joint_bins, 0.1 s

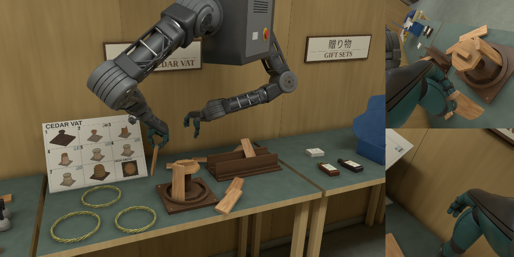R joints -30 17 -49 112 -74 -75 94, 262 -114 186, 35 -17 -92, 82 -42 39, 70, tips 15 4 125, 23 89 126, 7 89 125, -10 40 66. L joints 22 61 -68 121 74 -57 -103, 265 158 204, 30 -16 -94, 79 60 15, 7, tips 15 -36 123, 23 -59 124, 6 -58 125, -10 -43 56. Torso joints 746. Base. Camera -464 1096 692, 48 -81 -33, -86 -51 -1

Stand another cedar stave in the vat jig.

132 118 130 116 126 123 135 185 128 128 128 128 128 128 128 128 128 128 128 128 124 134 128 131 129 127 143 0 128 128 128 128 128 128 128 128 128 128 128 128 128 128 128 128
